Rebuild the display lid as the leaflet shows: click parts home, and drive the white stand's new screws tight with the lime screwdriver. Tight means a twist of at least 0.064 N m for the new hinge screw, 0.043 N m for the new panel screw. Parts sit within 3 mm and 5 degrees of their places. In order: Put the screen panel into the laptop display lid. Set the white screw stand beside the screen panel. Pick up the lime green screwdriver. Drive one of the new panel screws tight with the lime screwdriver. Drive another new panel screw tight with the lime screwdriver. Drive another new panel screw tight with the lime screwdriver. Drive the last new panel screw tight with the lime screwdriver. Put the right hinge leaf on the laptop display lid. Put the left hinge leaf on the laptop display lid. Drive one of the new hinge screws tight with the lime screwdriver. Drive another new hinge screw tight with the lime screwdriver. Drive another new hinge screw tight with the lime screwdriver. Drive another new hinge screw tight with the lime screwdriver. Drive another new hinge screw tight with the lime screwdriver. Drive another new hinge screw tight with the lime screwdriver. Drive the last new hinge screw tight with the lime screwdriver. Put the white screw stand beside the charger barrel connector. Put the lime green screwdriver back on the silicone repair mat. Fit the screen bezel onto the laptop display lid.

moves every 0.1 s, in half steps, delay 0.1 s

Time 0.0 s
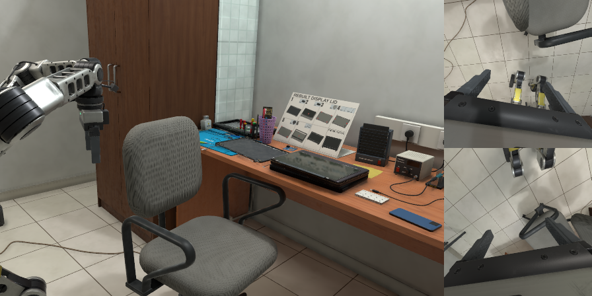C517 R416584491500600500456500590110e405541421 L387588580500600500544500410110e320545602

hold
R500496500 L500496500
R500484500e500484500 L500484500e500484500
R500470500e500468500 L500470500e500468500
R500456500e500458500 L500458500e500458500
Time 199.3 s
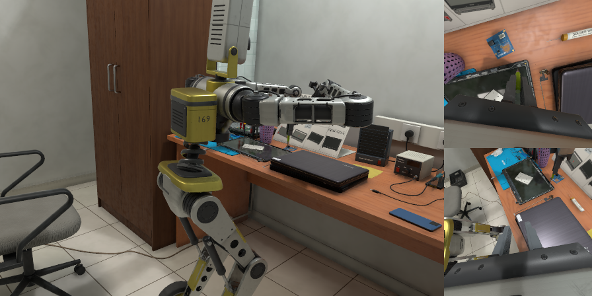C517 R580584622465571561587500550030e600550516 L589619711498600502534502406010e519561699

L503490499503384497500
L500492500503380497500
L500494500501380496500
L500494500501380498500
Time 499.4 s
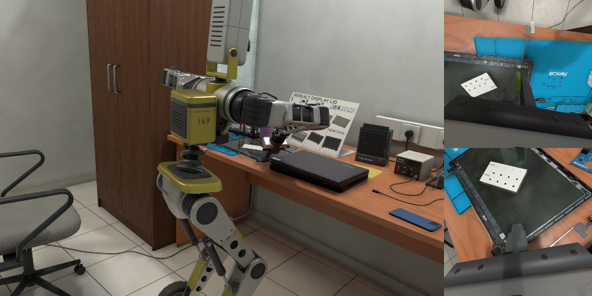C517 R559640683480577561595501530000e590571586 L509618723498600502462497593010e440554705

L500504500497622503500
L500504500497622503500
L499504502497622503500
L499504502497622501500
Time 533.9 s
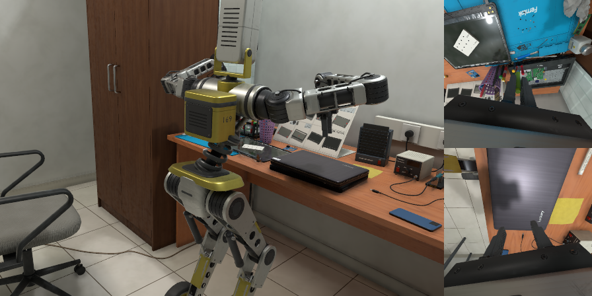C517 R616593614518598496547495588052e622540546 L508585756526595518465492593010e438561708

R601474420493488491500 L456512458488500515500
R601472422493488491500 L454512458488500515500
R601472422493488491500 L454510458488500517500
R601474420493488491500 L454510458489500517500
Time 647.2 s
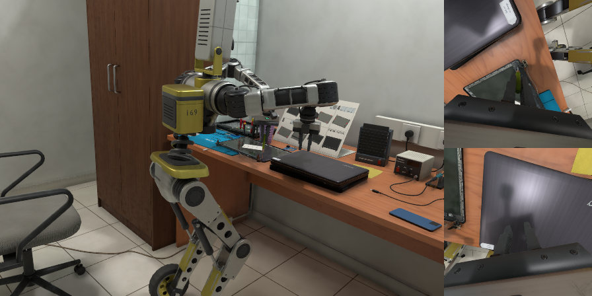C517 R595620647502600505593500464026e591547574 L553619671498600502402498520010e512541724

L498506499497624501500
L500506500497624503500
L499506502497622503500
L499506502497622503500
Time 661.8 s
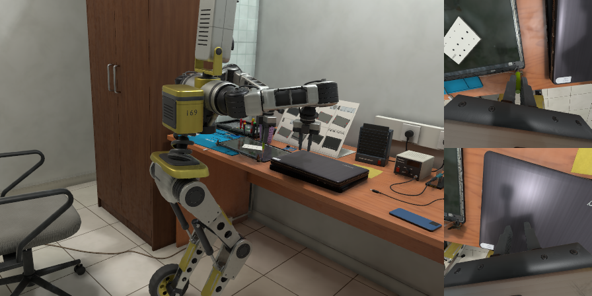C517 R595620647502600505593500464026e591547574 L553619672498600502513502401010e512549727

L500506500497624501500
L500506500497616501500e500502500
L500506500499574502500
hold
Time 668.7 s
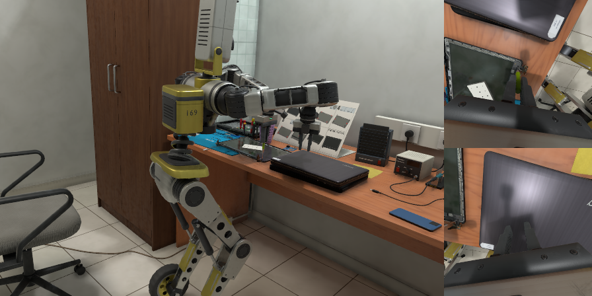C517 R595620647502600505593500464026e591547574 L553619671498600502431500428010e512549727

hold
hold
L500498500500488500500
L500492500500480500500
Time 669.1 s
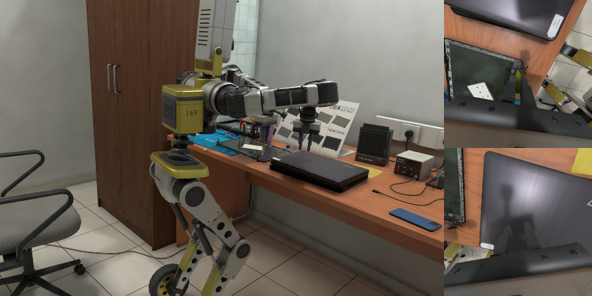C517 R596620647502600505593500464026e591547574 L553619671498600502433500426010e512549727

L500492500500484500500
hold
hold
hold
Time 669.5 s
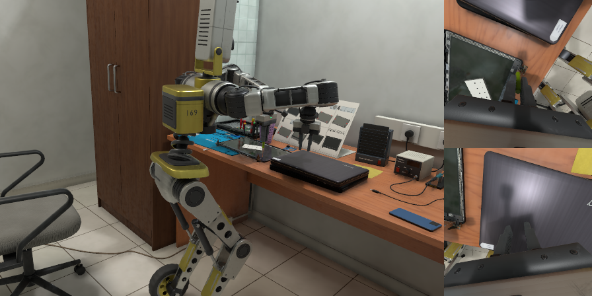C517 R596620647502600505593500464026e591547574 L553618671498600502438500421010e512549727

L502500501500512500500
L502502501500514500500
L500504500501468498500
L500502500503412499500
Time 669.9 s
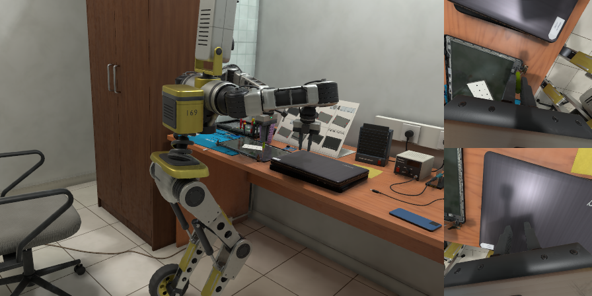C517 R596620647502600505593500464026e591547574 L553619671498600502442500418010e512549727

L499500502503384499500
L499500502503380499500e497488501
L499500502501380496500
L500500500501380496500
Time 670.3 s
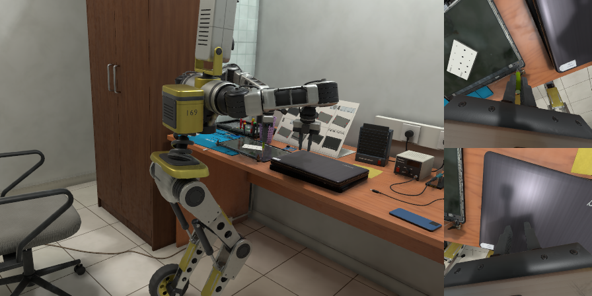C517 R596620647502600505593500464026e591547574 L553619672498600502526502403010e512547727

L500500500503380499500
L500500500503380499500e501488496
L500500500503380497500
L498500499501380496500
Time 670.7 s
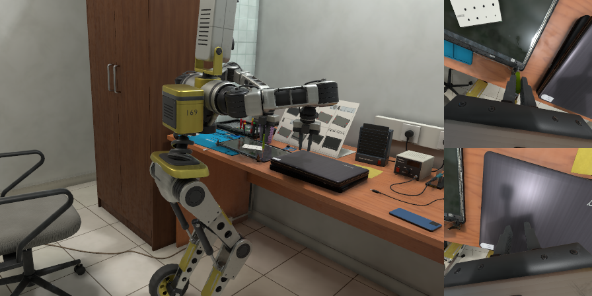C517 R596620647502600505593500464026e591547574 L553619672498600502591502460010e512545726

L498500499501380498500
L500500500503386499500e502488494
L500504500503428499500
L500508500
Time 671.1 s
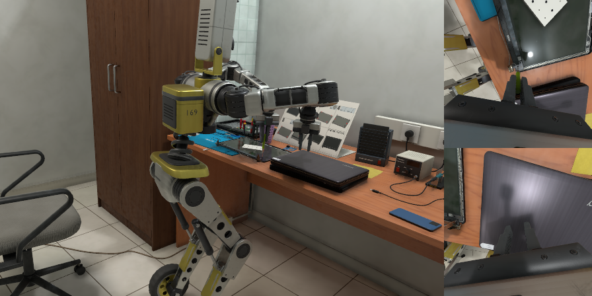C517 R596620647502600505593500464026e591547574 L553619672498600502594501533010e512544726

L500508500500496500500
L500504500500508500500
L500504500497550501500
L500504500497596501500
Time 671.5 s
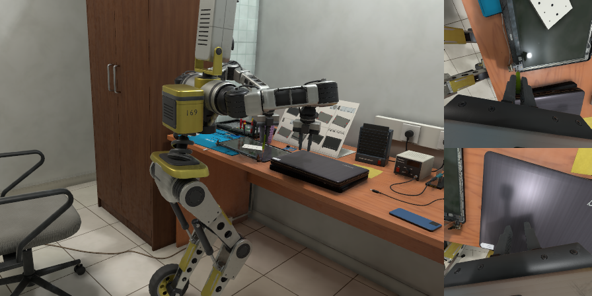C517 R596620647502600505593500464026e591547574 L553619672498600502598501520010e512544726

L500506500497618501500e499508504
L500506500499622502500
L499506502499622504500
L499506502499622504500
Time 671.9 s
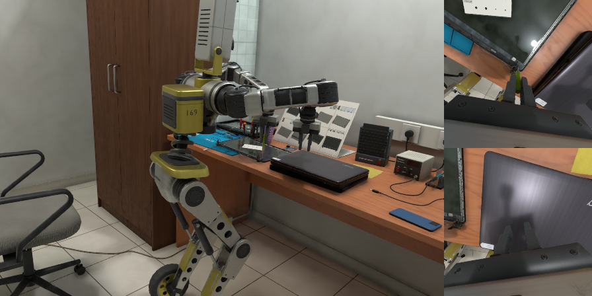C517 R595620647502600505593500464026e591547574 L553619672498600502578502438010e512546726

L502506501497622503500
L500506500497624501500e499506502
L500506500497622501500
L500506500499622502500
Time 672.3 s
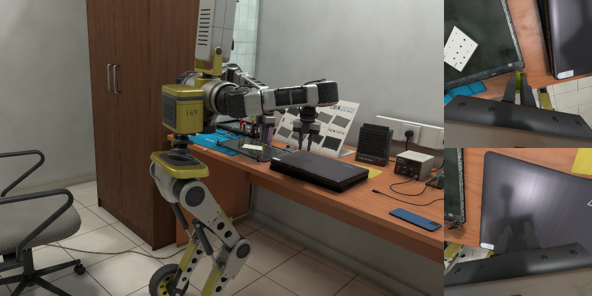C517 R595620647502600505593500464026e591547574 L553619672499600501500501400010e512548727

L500506500499622504500
L500506500499614504500
L500506500497572501500
L500506500500528500500
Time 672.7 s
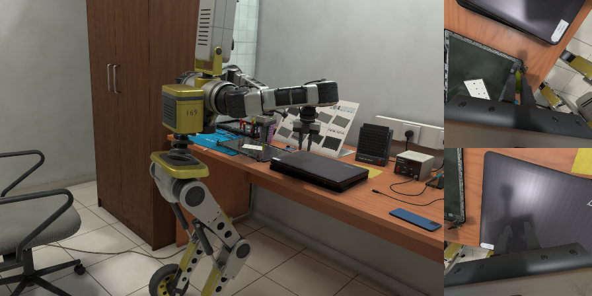C517 R595620647502600505593500464026e591547574 L553619671498600502432500427010e512550727

hold
hold
hold
L499498502500488500500
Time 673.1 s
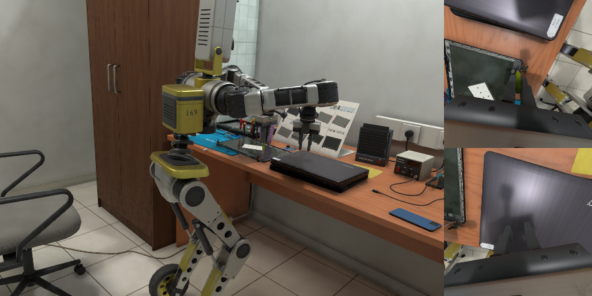C517 R595620647502600505593500464026e591547574 L553619671498600502430500429010e512550727

L499492502500480500500
L502490501501484498500
hold
L500498500500498500500
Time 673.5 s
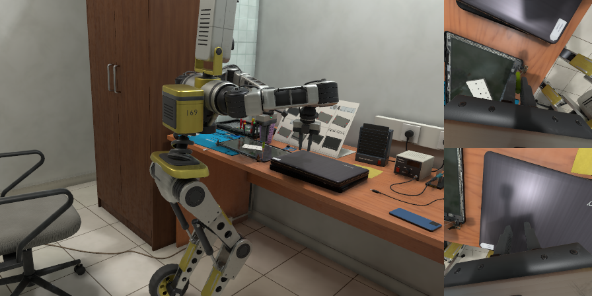C517 R596620647502600505593500464026e591547574 L553618672498600502437501422010e512549727

hold
hold
L500492500
L499482502500494500500
L500472511500472500500e490478505
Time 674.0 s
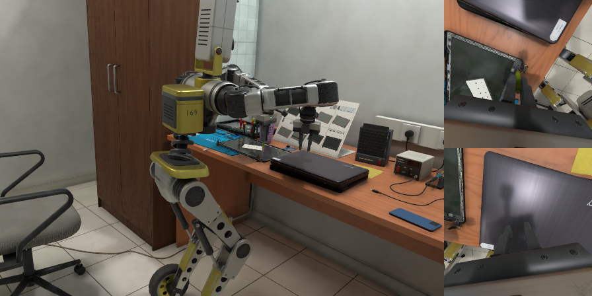C517 R596620647502600505593500464026e591547574 L553617672498600502438500422010e511548727

L501468522501448498500e485474507
L503478533501420498500e477480515
L502492541503400499500e474488520
L502498548503390499500e474492518
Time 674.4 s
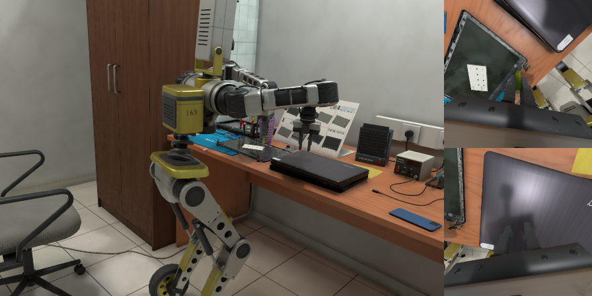C517 R596620647502600505593500464026e591547574 L554612677498600502480501402010e507544730

L502500548503388499500e474492518
L503498546503388499500e475492516
L503498546503388497500e476492515
L502498548503388497500e476494515
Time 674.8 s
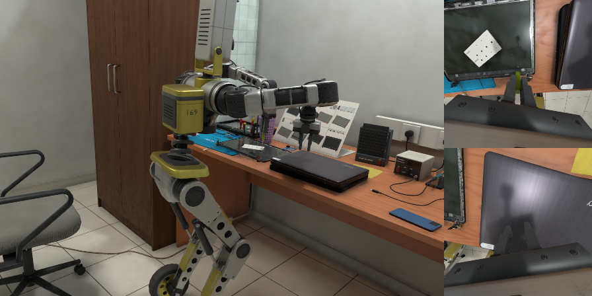C517 R596620647502600505593500464026e591547574 L554611687498600502559503419010e502542734

L502498548503388499500e476492515
L503498546501388498500e476492513
L503498546503388497500e477492511
L503498546503388497500e479492510
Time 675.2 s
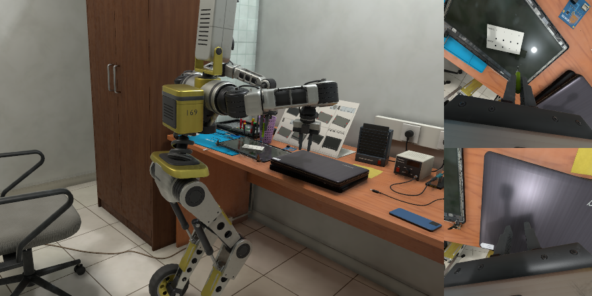C517 R596620647502600505593500464026e591547574 L554611699498600502600502501010e497540736

L503498546503388497500e479494510
L503498546503390499500e483492506
L501500543503398499500e485492505
L501498532503420499500e488494504
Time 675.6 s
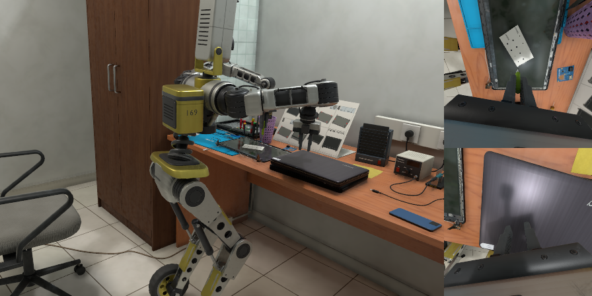C517 R596620647502600505593500464026e591547574 L555611707498600502575500567010e493539738

L499500521501448498500e490496503
L500500511501474498500e496496501
hold
hold
